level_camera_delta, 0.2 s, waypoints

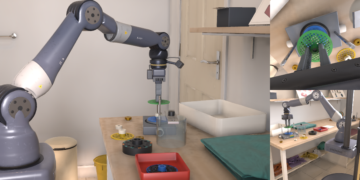R 92 266 1403, 0 100 0, -2 0 -100, 20. Camera 391, 0 16 99, 100 0 0

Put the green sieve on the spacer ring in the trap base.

R501506499500501499490
